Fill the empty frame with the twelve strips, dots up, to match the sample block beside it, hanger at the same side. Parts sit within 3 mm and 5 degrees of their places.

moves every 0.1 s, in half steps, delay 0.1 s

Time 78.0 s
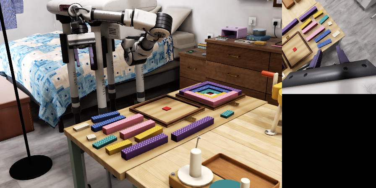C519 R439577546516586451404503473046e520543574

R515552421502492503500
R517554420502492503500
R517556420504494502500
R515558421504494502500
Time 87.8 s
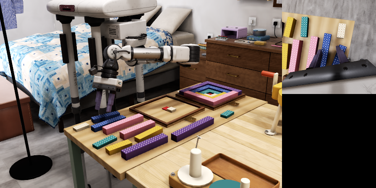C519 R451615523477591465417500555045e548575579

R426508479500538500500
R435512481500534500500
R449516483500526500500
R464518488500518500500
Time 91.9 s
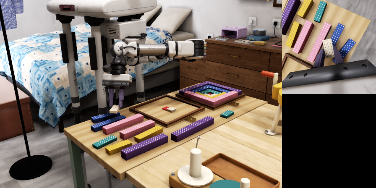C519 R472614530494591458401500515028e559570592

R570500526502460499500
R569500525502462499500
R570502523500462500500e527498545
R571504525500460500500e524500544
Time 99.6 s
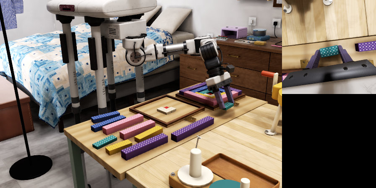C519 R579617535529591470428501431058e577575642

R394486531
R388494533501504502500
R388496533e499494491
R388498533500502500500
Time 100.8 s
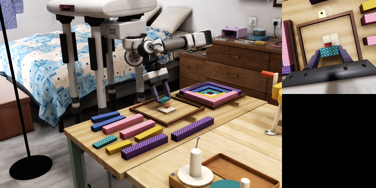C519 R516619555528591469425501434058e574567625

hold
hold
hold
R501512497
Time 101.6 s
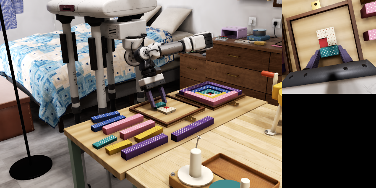C519 R514625555527591469424500435058e574569624

R501506497
hold
hold
hold
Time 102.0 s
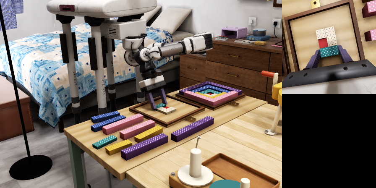C519 R514626555527591469424500435058e574569624

R500500500498500501510
R500500500498500501509
hold
hold
hold
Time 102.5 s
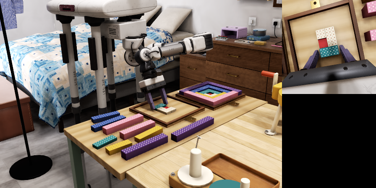C519 R514626555527591468424499435067e574570624

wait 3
R498472497500502500500
R495446492500506500500
R483446478500514500500
R473466463500522500500
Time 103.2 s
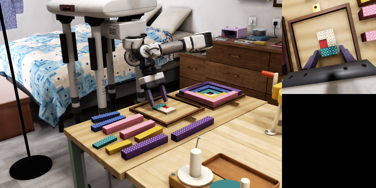C519 R513619554526591467422499437067e573566624

R464484449500530500500e487506454
R456492440499534498500
R454494437499536498500
R454494437500538500500
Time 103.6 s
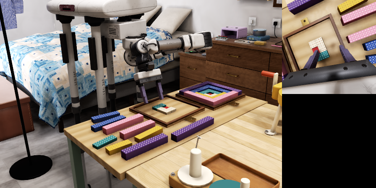C519 R505616543519591463411500455067e570567613

R455494439500538500500
R455496439498538501500
R453496440498538501500
R452498438498538501500
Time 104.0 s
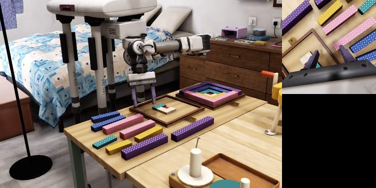C519 R495615530508591459402500481067e566569604

R452498438500538500500
R455500439499536498500
R456500440497536499500
R453500440498538501500
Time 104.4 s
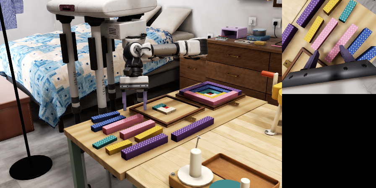C519 R485615517497591458400500508067e560571594

R453502440498538501500
R453502440498536501500
R455504441498536501500
R455504441500538500500
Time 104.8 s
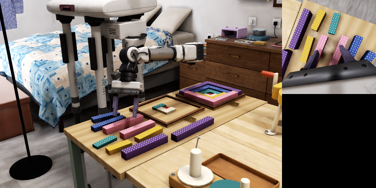C519 R475615505485591460406500535067e553575584

R456506440500538500500
R456506440498536501500
R457508445498534501500
R460510450498532501500
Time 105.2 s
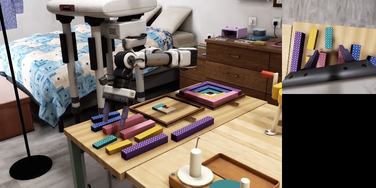C519 R466617493475591466419499559067e544578575

R469516460497526499500
R480518473499518498500
R490512485500508500500
R497504495
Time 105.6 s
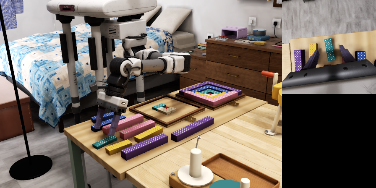C519 R460620485470591471430500571067e537581570

hold
hold
R500522500500500500478e504520502
R500542500
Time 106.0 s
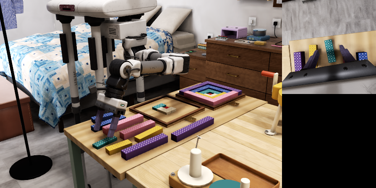C519 R459620485469590470430500571067e537583570

R500544500
R500526500
R498512501
hold
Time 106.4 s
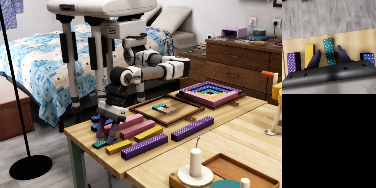C519 R459628485469590471430499572045e538586570

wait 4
R500500500500500500460
R500500500500500500460
R500500500500500500460
hold
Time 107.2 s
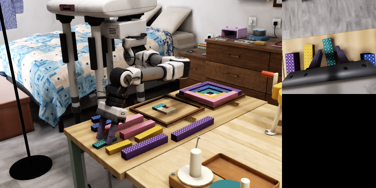C519 R459628485469590471430499572032e538586570

R500500500500500500468
hold
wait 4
R500464500
R504430502500498500500
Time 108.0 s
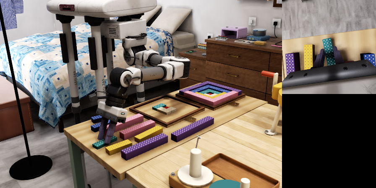C519 R459628485469591471430499571028e538585570

R516432518500490500500
R533460536500480500500
R547482550500470500500
R554490558500464500500
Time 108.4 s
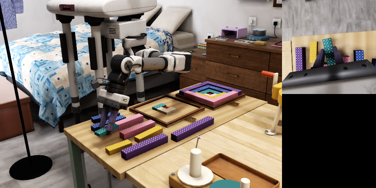C519 R464616490472590467423500564028e544579575

R559494562500462500500
R559496562502462499500
R558496563502462499500
R558496563500464500500
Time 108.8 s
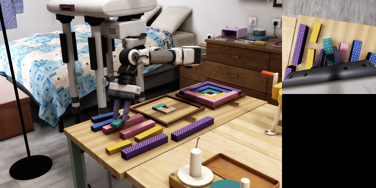C519 R475614501481590461410500544028e553576584

R560496563500464500500
R560498563503462501500e536490555
R558498563503462501500e533494555
R558500563500462500500
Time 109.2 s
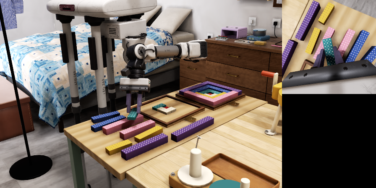C519 R489614516494590458401500514028e564572599

R560500563500462500500
R560502563502462499500
R558504563502462499500
R558504563502462499500
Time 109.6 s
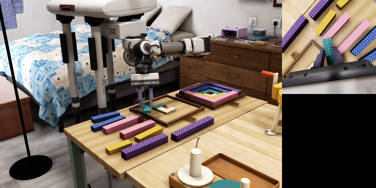C519 R502614529506590457401500487028e570570612

R559504564500464500500
R559504564500464500500
R559506564502462499500
R559506564503462501500
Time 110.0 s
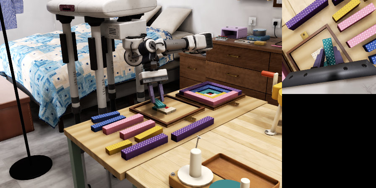C519 R515615542517590460408500461028e574568626

R557510561500464500500
R550516555500468500500
R538526544502474499500
R527530530502482499500
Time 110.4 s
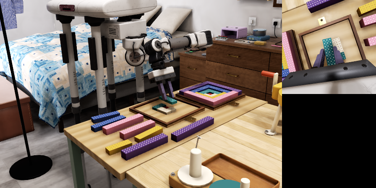C519 R525617553525590465419500441028e576568636

R514520515
R503506505500498500500
R500500500
hold
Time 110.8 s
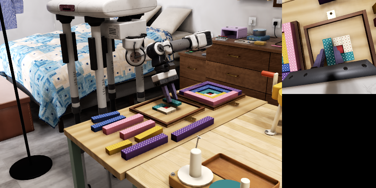C519 R528621557528590468424500435028e576569640

hold
hold
R499512498
R499524498
R498524497
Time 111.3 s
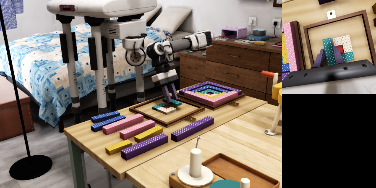C519 R528622557528590468424500435028e577570640

R498516497
R496510498
hold
R500502500
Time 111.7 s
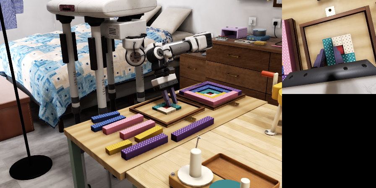C519 R528625556528590468424500435028e577571639

hold
hold
R500500500500500500517
hold
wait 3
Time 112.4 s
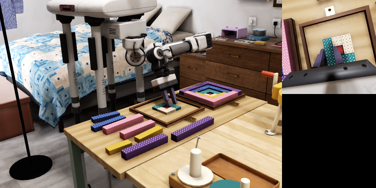C519 R528626556528590468424500435040e577572639

hold
hold
hold
R497472495500500500540
R491446487500500500540
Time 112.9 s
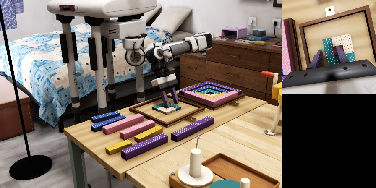C519 R528624556528590468424500435059e577571639

R477448465500500500540e493480452
R463470443500502500532e485482422
R450486420500504500500e477482398
R442490407499504498500e467482388
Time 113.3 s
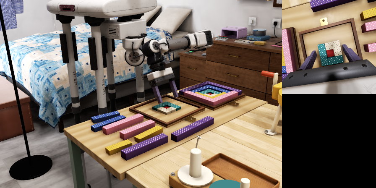C519 R521616545528590467423500436089e573566624

R438492402497504499500
R438494402499504498500
R440494401499504498500
R438496402497506499500
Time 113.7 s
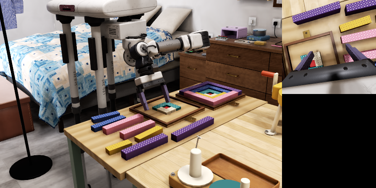C519 R507614525528590466422501438105e563563601

R438500402
R438502402498504501500
R440502401499506498500
R440504401499506498500
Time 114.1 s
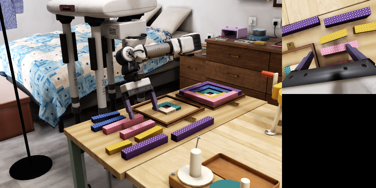C519 R494615504527590465420501440105e549564583

R440506401497504499500
R440508401497504499500
R443510406497506499500
R450514416
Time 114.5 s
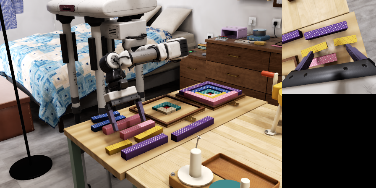C519 R481616484526589463418501443105e531566569

R461520432
R472522454500502500500
R486514475
R496504491497502499500
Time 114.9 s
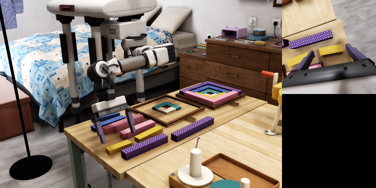C519 R474620474526589463417501444105e520569563

R502500499
hold
R502504499
R502520499
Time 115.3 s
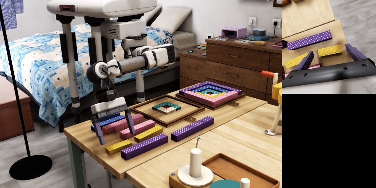C519 R474620474526589462417501445105e521570563

R503538501498500501500
R503538501
R502526499
R500512500
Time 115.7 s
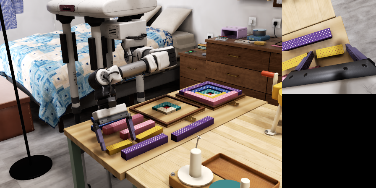C519 R475626474526589461417500445105e522573563

hold
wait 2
R500500500500500500460
R500500500500500500460
R500500500500500500460
